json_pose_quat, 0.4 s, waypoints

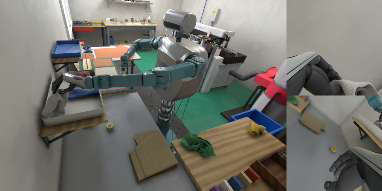R 378 -221 193, 5 9 -99, 50 86 11, 24, tips 15 27 124, 21 66 125, 4 67 125. L 818 210 476, 82 -3 -57, -57 2 -82, 1, tips 10 -30 123, 21 -45 124, 3 -47 126. Base. Camera 667 834 860, -35 -73 -59, -92 38 7
{"right": {"position": [0.378, -0.221, 0.193], "rotation": [0.014, 0.260, 0.964, 0.051], "gripper": 0.024, "thumb": [0.015, 0.027, 0.124], "index": [0.021, 0.066, 0.125], "middle": [0.004, 0.067, 0.125]}, "left": {"position": [0.818, 0.210, 0.476], "rotation": [0.323, -0.615, 0.637, -0.335], "gripper": 0.001, "thumb": [0.010, -0.030, 0.123], "index": [0.021, -0.045, 0.124], "middle": [0.003, -0.047, 0.126]}, "base": [0.000, 0.000, 0.000]}

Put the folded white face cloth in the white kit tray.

{"right": {"position": [0.379, -0.222, 0.193], "middle": [0.004, 0.066, 0.125]}, "left": {"position": [0.816, 0.209, 0.454], "rotation": [0.320, -0.620, 0.636, -0.330], "gripper": 0.000, "thumb": [0.018, -0.060, 0.112], "index": [0.018, -0.027, 0.114], "middle": [0.005, -0.036, 0.119]}}
